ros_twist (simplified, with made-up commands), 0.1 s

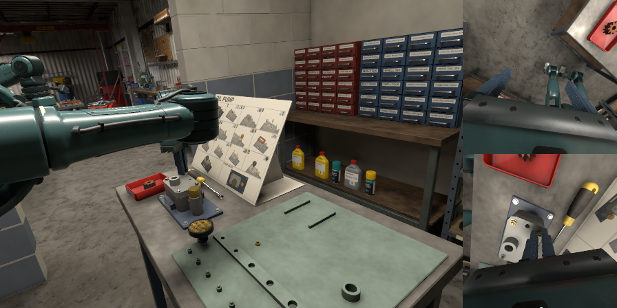R 522 -49 81, 1 -1 -100, 97 25 0, 9. L 336 319 214, 0 0 -100, 0 -100 0, 110. Base. Camera 11 -631 376, 75 57 -33, 58 -81 -10

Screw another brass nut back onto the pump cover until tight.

right_twist: {linear: {x: 0.000, y: 0.000, z: 0.000}, angular: {x: 0.00, y: 0.00, z: 0.00}}
right_gripper: {position: 0.000}
left_twist: {linear: {x: 0.000, y: 0.000, z: 0.000}, angular: {x: 0.00, y: 0.00, z: 0.00}}
left_gripper: {position: 0.110}
cmd_vel: {linear: {x: 0.000, y: 0.000}, angular: {z: 0.00}}
